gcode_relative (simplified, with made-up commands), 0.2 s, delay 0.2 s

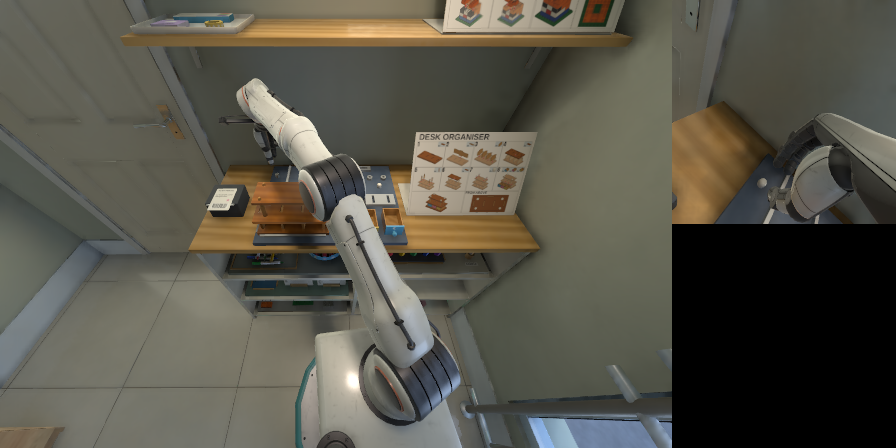R 830 313 138, -2 -1 -100, 100 6 -2, 30, tips 21 40 177, 34 90 178, 9 91 178, -14 57 94, -30 55 85. Base. Camera 19 148 655, 64 -8 -77, -12 -99 0

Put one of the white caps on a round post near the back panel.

G91 G1 X4.8 Y-0.7 Z-24.1 A0.0 B0.0 C0.0 S18.5
M100 (thumb) 0.1 4.1 -1.4
M100 (index) -0.5 -2.4 -1.0
M100 (middle) 0.0 -1.1 -0.5
M100 (ring) 0.1 0.4 -2.0
M100 (little) 0.4 0.7 -2.3
